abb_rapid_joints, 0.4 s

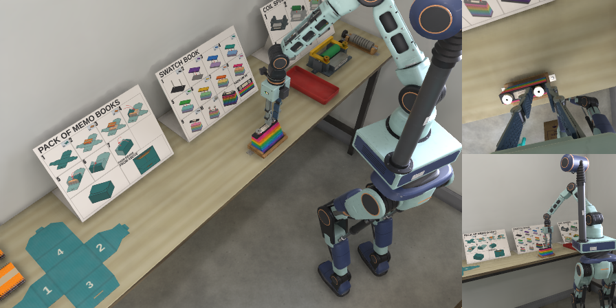R joints -16 39 35 108 -32 42 -131, 376 323 102, 0 1 -100, 34 -94 -1, 34. Torso joints 384. Base. Camera -642 998 1292, 59 -29 -76, -45 -89 -1
MoveAbsJ [-15.9,39.0,34.5,108.4,-32.0,41.9,-131.4], vmax, fine, tool0;
g_MoveTo 33.6;
Set_torso [383.7];
Set_base [0.0,0.0,0.0];

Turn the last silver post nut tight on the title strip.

g_MoveTo 11.6;
Set_base [-0.1,0.1,0.0];
